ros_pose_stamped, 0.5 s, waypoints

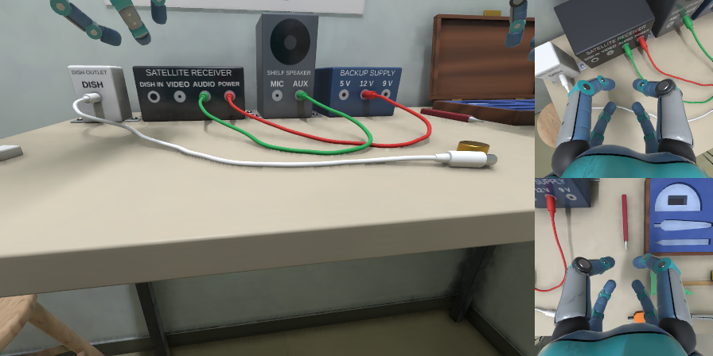R 492 -356 107, 45 3 -89, -57 -76 -32, 38, tips 0 -26 123, 26 0 123, 0 26 123, -26 0 123. L 483 122 124, 56 -20 -80, 28 -86 41, 38, tips 0 26 123, 25 0 123, 0 -26 123, -26 0 123. Base. Head -3 23. Camera 173 -5 71, 92 -5 -39, -5 -100 0
right_pose: {position: {x: 0.4921, y: -0.3559, z: 0.1075}, orientation: {x: -0.913, y: 0.335, z: -0.212, w: 0.097}}
right_gripper: {position: 0.0384}
right_thumb: {thumb_x: 0.0000, thumb_y: -0.0257, thumb_z: 0.1232}
right_index: {index_x: 0.0257, index_y: 0.0000, index_z: 0.1228}
right_middle: {middle_x: 0.0000, middle_y: 0.0261, middle_z: 0.1232}
right_ring: {ring_x: -0.0259, ring_y: 0.0000, ring_z: 0.1232}
left_pose: {position: {x: 0.4830, y: 0.1217, z: 0.1238}, orientation: {x: 0.928, y: 0.200, z: 0.265, w: 0.166}}
left_gripper: {position: 0.0379}
left_thumb: {thumb_x: 0.0000, thumb_y: 0.0255, thumb_z: 0.1230}
left_index: {index_x: 0.0252, index_y: 0.0000, index_z: 0.1232}
left_middle: {middle_x: 0.0000, middle_y: -0.0258, middle_z: 0.1230}
left_ring: {ring_x: -0.0263, ring_y: 0.0000, ring_z: 0.1230}
base: {forward: 0.0000, left: 0.0000, turn_left: 0.000}
head: {pan: -0.051, tilt: 0.399}

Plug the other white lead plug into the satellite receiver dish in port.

right_pose: {position: {x: 0.4919, y: -0.3558, z: 0.1078}, orientation: {x: -0.913, y: 0.335, z: -0.212, w: 0.097}}
right_gripper: {position: 0.0385}
right_thumb: {thumb_x: 0.0000, thumb_y: -0.0260, thumb_z: 0.1231}
right_index: {index_x: 0.0259, index_y: 0.0000, index_z: 0.1229}
right_middle: {middle_x: 0.0000, middle_y: 0.0267, middle_z: 0.1233}
right_ring: {ring_x: -0.0256, ring_y: 0.0000, ring_z: 0.1231}
left_pose: {position: {x: 0.4310, y: -0.0022, z: 0.1216}, orientation: {x: 0.958, y: -0.058, z: 0.194, w: 0.205}}
left_gripper: {position: 0.0386}
left_thumb: {thumb_x: 0.0000, thumb_y: 0.0253, thumb_z: 0.1227}
left_index: {index_x: 0.0256, index_y: 0.0000, index_z: 0.1229}
left_middle: {middle_x: 0.0000, middle_y: -0.0261, middle_z: 0.1230}
left_ring: {ring_x: -0.0267, ring_y: 0.0000, ring_z: 0.1230}
base: {forward: 0.0001, left: 0.0000, turn_left: 0.000}
